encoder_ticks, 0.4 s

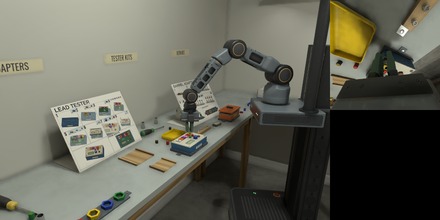R joints -21 57 84 3 38 -85, 548 191 62, 0 3 -100, -97 -23 -1, 12. Torso joints 584. Base. Camera 479 1469 540, 15 -95 -28, -99 -16 -1
1812,2695,3008,2081,2480,1082,12,584,0,0,2048

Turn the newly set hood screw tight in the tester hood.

1812,2706,2984,2079,2494,769,0,584,0,0,2048
